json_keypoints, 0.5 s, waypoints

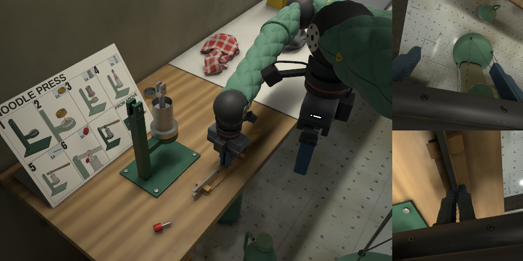R 660 114 31, 0 0 -100, -96 27 0, 7. L 445 312 376, 0 0 -100, 0 -100 0, 110. Base. Camera 433 799 821, 31 -66 -68, -91 -42 0
{"right": {"points": [659.6, 113.6, 150.8, 672.7, 110.5, 30.8, 647.2, 117.5, 30.8]}, "left": {"points": [445.4, 312.1, 496.3, 445.2, 246.9, 376.4, 445.1, 376.9, 376.2]}, "base": [0.0, 0.0, 0.000]}

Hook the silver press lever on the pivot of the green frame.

{"right": {"points": [721.8, 103.4, 340.4, 731.2, 101.0, 220.3, 711.8, 105.7, 220.4]}, "left": {"points": [445.0, 311.9, 496.6, 444.8, 246.7, 376.7, 444.6, 376.7, 376.5]}, "base": [0.1, -0.1, 0.000]}
